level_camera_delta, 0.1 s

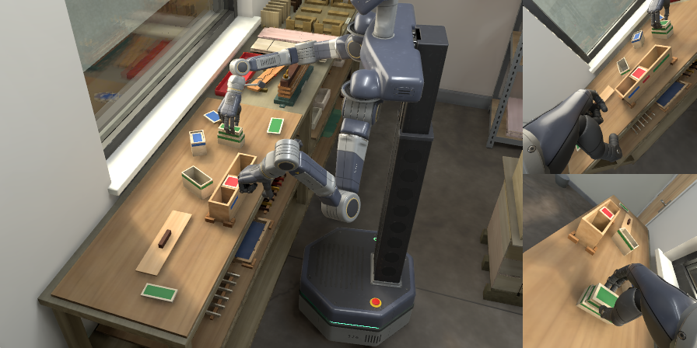R -128 1225 1739, 0 100 2, -37 2 -93, 31, tips 15 23 124, 24 69 125, 7 69 125, -10 43 56, -22 42 51. L -33 1087 1198, 0 100 0, 83 0 -56, 29, tips 16 -16 107, 16 -77 107, 6 -44 74, -10 -40 66, -21 -39 60. Base. Camera 2117, -1 64 77, 100 2 0

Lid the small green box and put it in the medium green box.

R501502500500500500485t502522494i499491498m500489496r500500500l501499501 L500500500500500500501i500499500m500500500r500500500l500500500
